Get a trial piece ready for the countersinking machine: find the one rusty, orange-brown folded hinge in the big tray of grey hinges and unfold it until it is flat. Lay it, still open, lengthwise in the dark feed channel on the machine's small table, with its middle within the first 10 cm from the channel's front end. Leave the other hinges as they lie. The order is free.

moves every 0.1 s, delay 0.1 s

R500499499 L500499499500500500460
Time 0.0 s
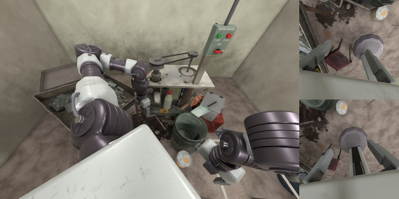C548 R554614265500600500557500418104e601517239 L489639349500600500557500418104e435546353

L497500503500501500460
L493503510501502499460
R499500498 L486506520501503498460
L480509530502505496460
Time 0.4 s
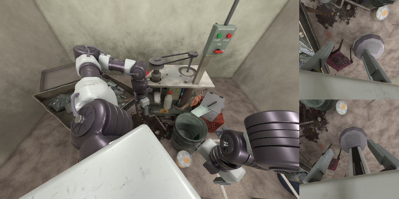C548 R554614265500600500556500417104e601517239 L487640352501600500555500417083e433547352

L475512539502506496461e473510484
L472513543502507496500e478505486
L471513546503507496500
L472514546503507495500
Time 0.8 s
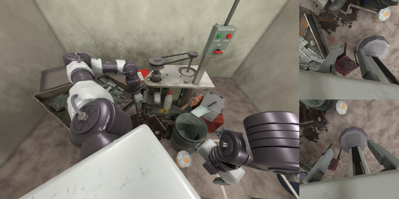C548 R554614265500600500557500418104e601517239 L478645367506600501548498412047e424551346

L472513545503507495500
L471514545503508495500
L471514546503508495500
L472514545503507496500
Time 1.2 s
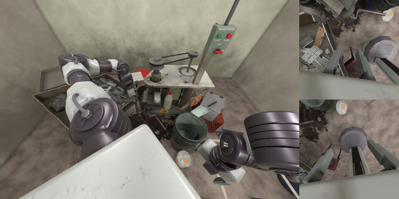C548 R554614265500600500557500418104e601517239 L465652388514599503537498407040e421551344

L473513546504507496500
L474512544504507496500
L475511540503507496500
L479509534502506497500
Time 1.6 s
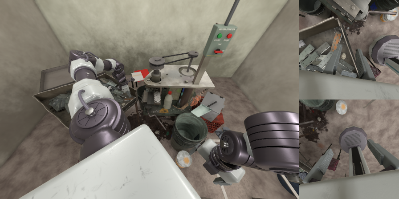C548 R554614264500600500557500418104e601517238 L454657405520598505528499404040e430551350

L485507525502505497500e527511513
L490504517e519514508
L493503509501501499500
hold
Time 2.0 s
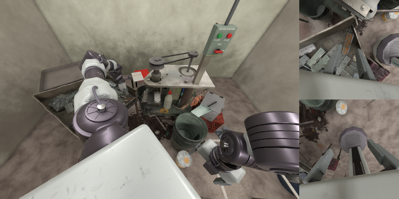C548 R554614264500600500557500418104e601517238 L449659413523597505524500403040e436554353

hold
L501498498
hold
R500500499 L500499498
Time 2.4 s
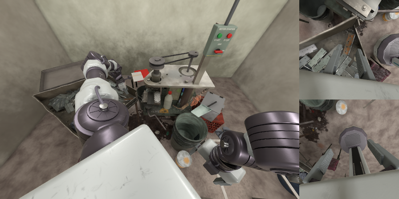C548 R554614264500600500557500418104e601517238 L449660414523597506524500403040e438555354

R500505499e499506501 L500504498e503507501
R500514499e499515501 L500513498e503516501
R499522498e499523501 L500521499e503524501
R500525499e500526501 L500524499e503527501
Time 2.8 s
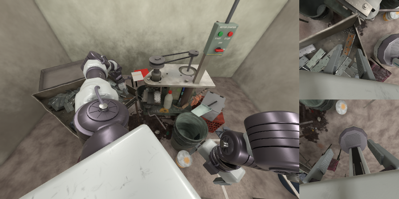C548 R554614265500600500557500418104e601516239 L449660414523597506524500403040e438554354

R500523499e500524501 L500522499e502526501
R500518499e499519501 L500517498e502521501
R499509498e499510501 Le502512501
hold
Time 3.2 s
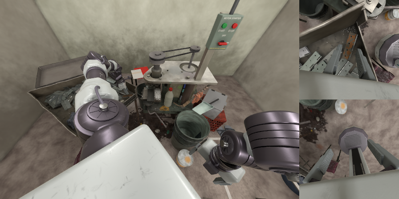C548 R554614264500600500557500417104e601516238 L449660414523597506524500403040e438554353

hold
hold
hold
L501508496501503500500
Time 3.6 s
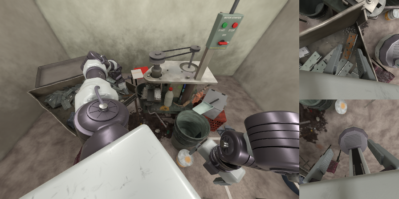C548 R554614264500600500557500418104e601517238 L449659414523597506524500403040e437555354

L502516494502506500500
L502521494
L502521497
L501518498
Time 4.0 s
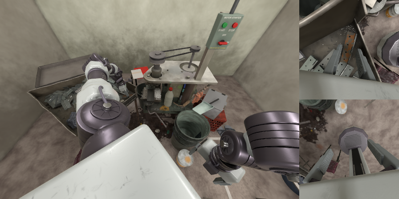C548 R554614264500600500557500418104e601517238 L450667413524597506519501402040e440559354

L501513498500501500500
L500507498
L500503498
hold
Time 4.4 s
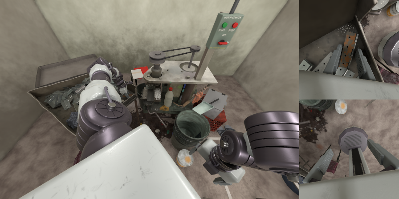C548 R554614264500600500557500418104e601517238 L450672412524597505518501402040e441562354

hold
hold
L499499499500500500486
hold
hold
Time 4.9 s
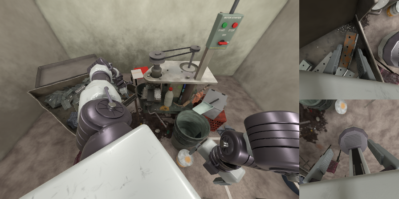C548 R554614265500600500557500418104e601517239 L450672412524597505518501402038e442562354

hold
hold
hold
hold
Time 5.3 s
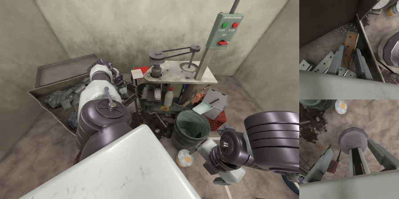C548 R554614264500600500557500418104e601517238 L450672412524597505518501402031e442562354

hold
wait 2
L502496497
hold
hold
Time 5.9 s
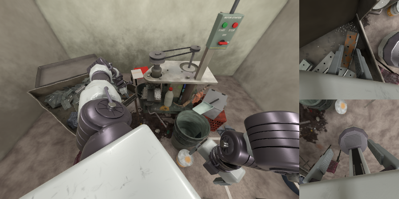C548 R554614264500600500557500418104e601517238 L450671412523597506518501402031e441561354

hold
L502488496
L503478494500500500500
L506468491500496499500
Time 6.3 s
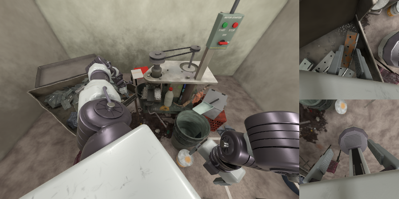C548 R554614264500600500557500417104e601517238 L450669412523597506518501402031e441560354

R500499498 L511464487500493499500
L520469482499488499500
L523477481499483500500
L527484481499480500500
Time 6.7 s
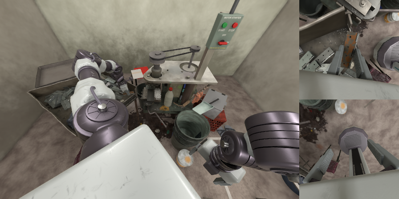C548 R554614264500600500557500418104e601517238 L455658407523597509531502405031e430551350

L527486482500480499500
L527489485500480499500
L528491488500480499500
L529494492500480500500
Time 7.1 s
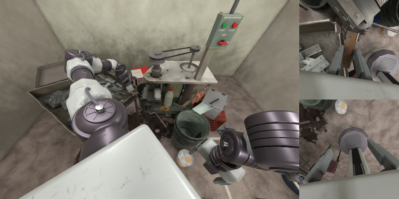C548 R554614265500600500557500418104e601517239 L467653401519597515559501419030e425549347

L530497496500480500500
L530500501500479500500
L530502505500479499500
L531504509500480499500
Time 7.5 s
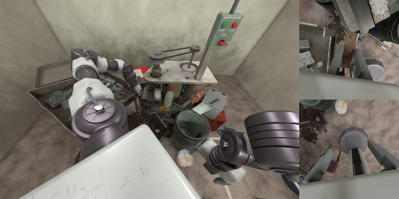C548 R554614265500600500557500417104e601517238 L479653401514597520579501439030e431550351

L531506512500480499500
L531507514500480500500e541505518
L531508515500479500500
L533509517500479500500
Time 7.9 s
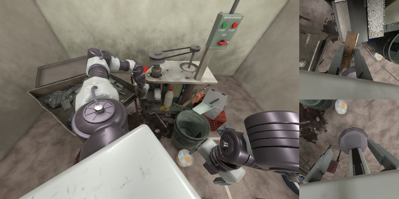C548 R554614265500600500557500418104e601517238 L490656406510597522591500459030e441552356

L532513517500480500500
L527518517500482500500
L519522516501484500500
L511520513501488500500
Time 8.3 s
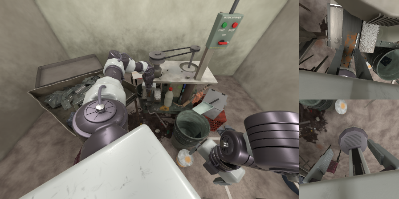C548 R554614264500600500557500417104e601516238 L502664414503597524599500487030e464558361

L506515509501493500500
L502507505500497500500
hold
hold
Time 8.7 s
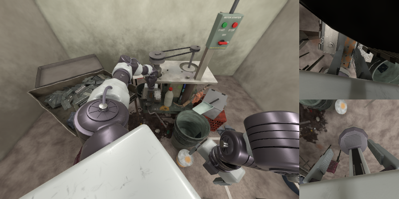C548 R554614264500600500557500418104e601516238 L503668417501597524600500494030e470562361

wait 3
L499498499
hold
hold
L498505500501499500500
L498511501
L498517501500499500500
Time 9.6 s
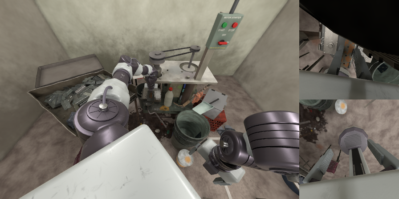C548 R554614264500600500557500418104e601516239 L503669418501597524600500494030e471563361

L498518501
L499515500
L499511500
L500505499
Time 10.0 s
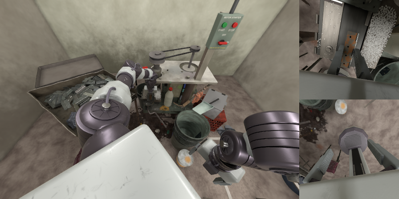C548 R554614264500600500557500418104e601516238 L503677418501597524600500495030e475569359

L500502499501499500510
L500499498500499500507
L499499498500500500500
hold
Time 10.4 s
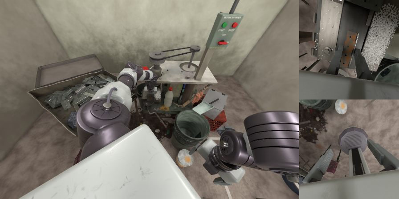C548 R554614264500600500557500418104e601516239 L503678419501597524600500496036e476570359

L500499498500500499500
L500498498500500492500
L501496498499500485500
L500495498499500480500e464497499
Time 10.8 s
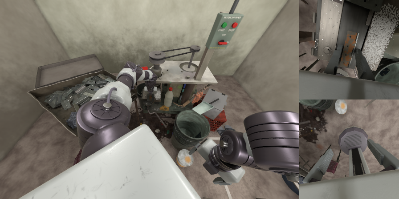C548 R554614265500600500557500418104e601517239 L503678419504597524600497496038e473569359

L500496499499500481500e471497497
L500497499500500487500e482500498
hold
hold
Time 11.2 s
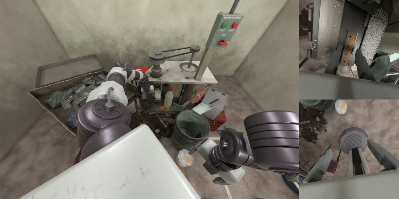C548 R554614265500600500557500418104e601517239 L503676419527594523596474496037e462568359

hold
hold
L503500497
L506499496
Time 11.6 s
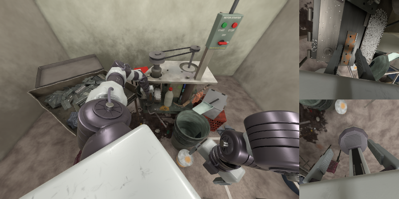C548 R554614265500600500556500417104e601517239 L503676419527593523596473496037e461568359

L511499496
L513499497
L513499498
L510499499
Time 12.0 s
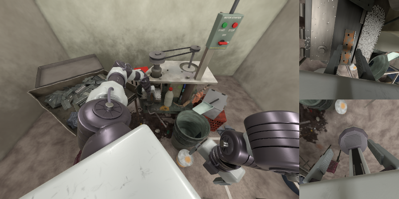C548 R554614265500600500557500418104e601517239 L507676418527593524596473496038e462568359

L508499499
L505499498
L504496498
L504492498
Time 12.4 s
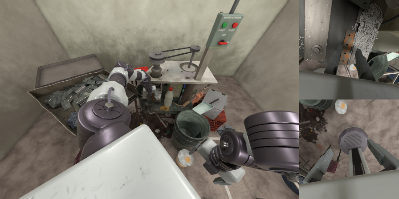C548 R554614265500600500557500418104e601517239 L509676418527593524596473496038e464568359

L505489498
L507488498
L508489498
L507492499
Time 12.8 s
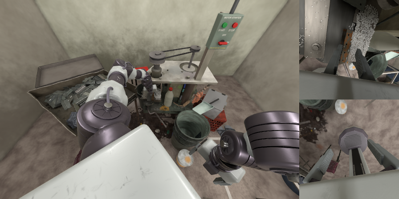C548 R554614264500600500556500417104e601517238 L510673417527593524596473496038e463566359

L504496499
L502499499
hold
hold
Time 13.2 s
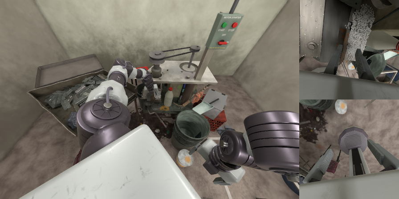C548 R554614265500600500557500418104e601516239 L512672417527593523596473496038e463566359

hold
hold
hold
L498501499500500507470
L496504499500500515500
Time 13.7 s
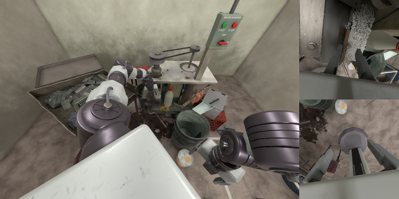C548 R554614265500600500557500418104e601516239 L512672417527593523596473496037e465566360

L498505499501500520500
L498504500501500520500
L499502500501500513500
L498501499501500506500
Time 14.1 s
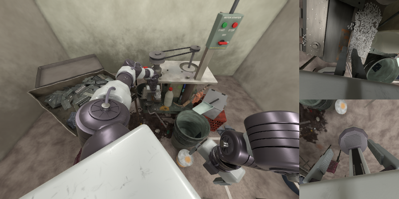C548 R554614264500600500557500418104e601516238 L511674418506597524600495496010e477567360

L493502499
L491502498
L488501499
L486500499
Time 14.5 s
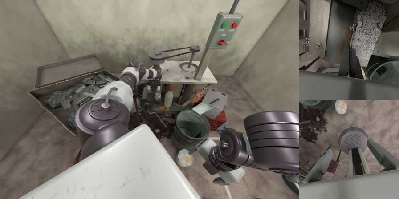C548 R554614264500600500557500418104e601516239 L509675418501597524600500496005e480568360

L485500500
L486499499
L490498499
L493498499
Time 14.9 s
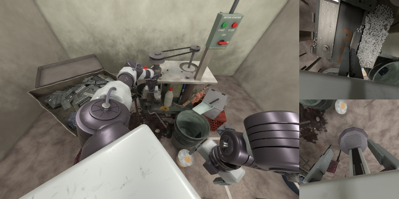C548 R554614264500600500557500418104e601516239 L503676418501597525600500496004e474568360

hold
L499498498500500500510
L500495498
L500492498
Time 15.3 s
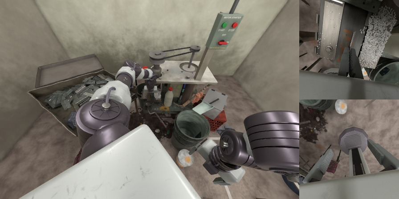C548 R554614264500600500557500418104e601516239 L502675418501597524600500496007e474567360

L503492498
L506493498
L508496498
L507498498
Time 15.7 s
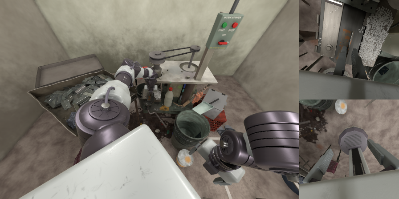C548 R554614264500600500557500418104e601516239 L504673418501597524600500496016e474566360

L507500498
L507500498
L507502498
L506503499
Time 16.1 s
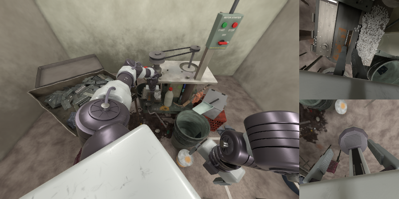C548 R554614264500600500557500417104e601516238 L507673418501597524600500496016e476567360

hold
hold
hold
hold
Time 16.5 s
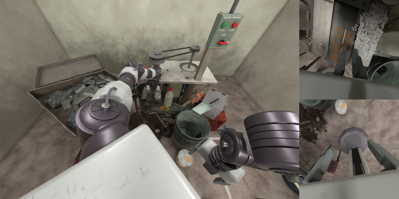C548 R554614264500600500557500418104e601516239 L508675418501597524600500496016e478568360

L500491498
L499482497500500500540
L497472494500500500540e488479505
L493467490500500500540
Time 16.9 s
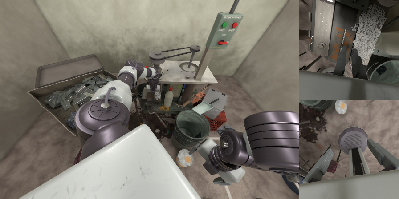C548 R554614264500600500557500418104e601516238 L508672418501597525600500496017e476566360

L492466487500500500537
L491471486
L493478488
L494485492
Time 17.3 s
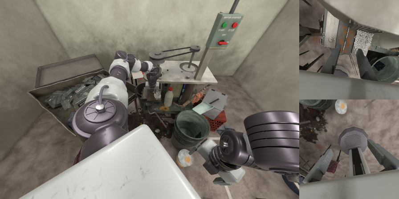C548 R554614264500600500557500418104e601516239 L506660414501597525600500496049e466556361

L497491495
hold
hold
hold
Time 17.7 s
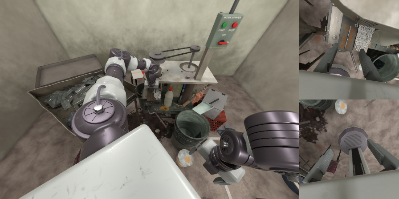C548 R554614265500600500557500418104e601516239 L504656412501597524600500496060e463554361

hold
hold
hold
hold
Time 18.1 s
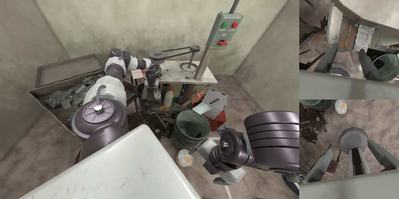C548 R554614264500600500557500417104e601516238 L504656412501597524600500496060e463554361

hold
hold
hold
hold
hold
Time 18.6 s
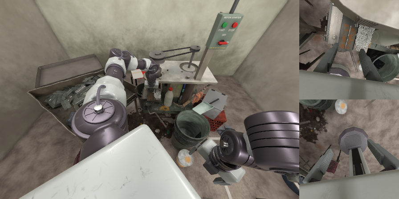C548 R554614264500600500557500418104e601516238 L504656412501597524600500496060e463554361

hold
hold
hold
hold
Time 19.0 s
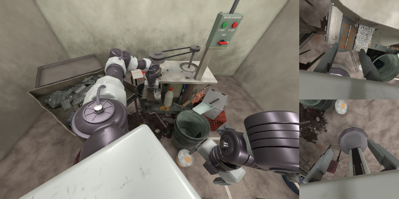C548 R554614264500600500557500418104e601516239 L504656412501597524600500496060e463554361

hold
hold
hold
hold
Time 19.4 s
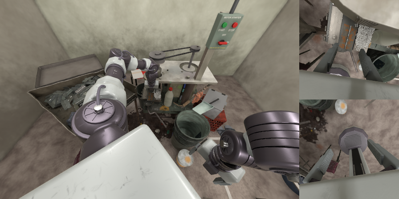C548 R554614264500600500557500418104e601516239 L504656412501597524600500496060e463554361

done
